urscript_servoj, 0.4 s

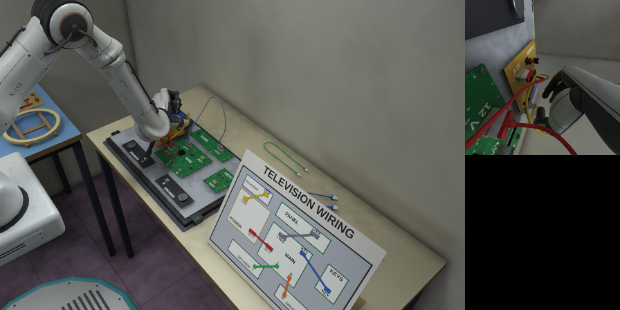R joints -5 49 112 -31 -63 -32, 724 191 72, 84 7 -54, -2 99 10, 14, tips 24 42 154, 25 92 157, 9 62 105, -14 57 94, -30 55 85. Torso joints 585. Base. Camera 105 -854 967, 47 58 -67, 78 -63 0
servoj([-0.0820, 0.8592, 1.9488, -0.5342, -1.1079, -0.5529])
rq_move(229)
set_thumb([0.024, 0.042, 0.154])
set_index([0.025, 0.092, 0.157])
set_middle([0.009, 0.062, 0.105])
set_ring([-0.014, 0.057, 0.094])
set_little([-0.030, 0.055, 0.085])
set_torso([0.585])
set_base([0.000, 0.000, 0.0000])

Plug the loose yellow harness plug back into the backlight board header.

servoj([-0.0825, 0.8282, 1.9784, -0.5356, -1.1058, -0.5514])
rq_move(228)
set_thumb([0.024, 0.041, 0.154])
set_index([0.024, 0.092, 0.156])
set_little([-0.030, 0.055, 0.084])
set_base([0.000, 0.000, 0.0003])
